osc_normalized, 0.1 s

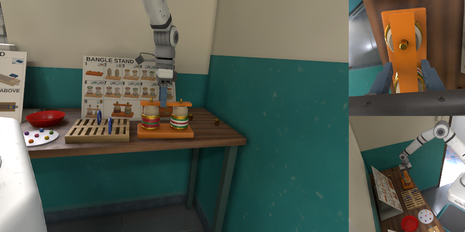R 586 242 130, -1 0 -100, 52 85 0, 46. Base. Camera 164 -290 302, 64 70 -32, 75 -66 7

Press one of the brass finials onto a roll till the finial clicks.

[0.000, 0.000, 0.000, 0.000, 0.000, 0.000, 0.17, 0.000, 0.000, 0.000]
